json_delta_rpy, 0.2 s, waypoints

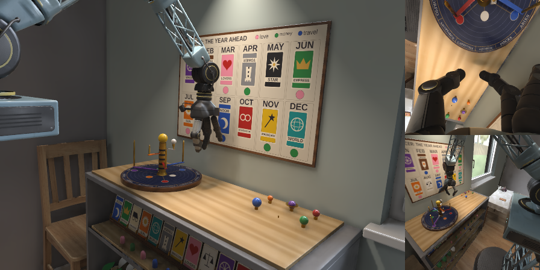R 754 -101 1069, 0 0 -100, 98 21 0, 31, tips 0 -28 176, 30 125 157, 0 26 178, -30 123 159. Camera -181 -782 1301, 80 58 -16, 59 -80 5

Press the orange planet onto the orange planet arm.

{"arm": {"position": {"x": 3.5, "y": -35.0, "z": -11.2}, "rotation": {"roll": -0.2, "pitch": -0.5, "yaw": 9.5}, "thumb": {"thumb_x": 0.0, "thumb_y": -0.8, "thumb_z": -0.8}, "index": {"index_x": 0.0, "index_y": -0.9, "index_z": 0.1}, "middle": {"middle_x": 0.0, "middle_y": -0.1, "middle_z": 0.4}, "ring": {"ring_x": 0.0, "ring_y": 2.3, "ring_z": -1.6}}}
